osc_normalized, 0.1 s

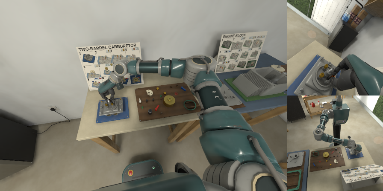R 493 129 90, -7 5 -100, 0 100 5, 0, tips 15 37 124, 16 55 126, 7 45 63, -10 43 56, -22 41 51. Base. Head -10 52. Camera 128 -15 555, 60 -11 -79, -17 -98 0

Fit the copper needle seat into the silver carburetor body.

[-0.002, 0.001, -0.004, 0.000, 0.000, 0.000, 1.00, 0.000, 0.000, 0.000, 0.000, 0.000, 0.000, 0.000, 0.000, 0.000, 0.000, 0.000, 0.000, 0.000, 0.000, 0.000, 0.000, 0.000, 0.000, 0.000, 0.000]
